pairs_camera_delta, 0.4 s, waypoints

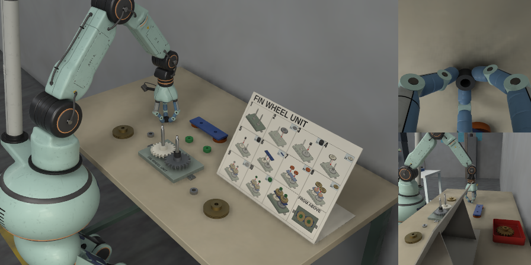R -128 -56 1991, -2 84 53, 78 -32 54, 19, tips 0 -17 147, 16 9 146, -14 8 146. Base. Camera 1883, 1 -84 -54

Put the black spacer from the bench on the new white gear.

position x=+1 y=-22 z=-27 rotation rx=-0.1 ry=+0.0 rz=+0.0 grip=-15 thumb thumb_x=+0 thumb_y=+8 thumb_z=-4 index index_x=-11 index_y=-6 index_z=-5 middle middle_x=+10 middle_y=-6 middle_z=-5 | base forward=+0 left=+0 turn_left=+0.0
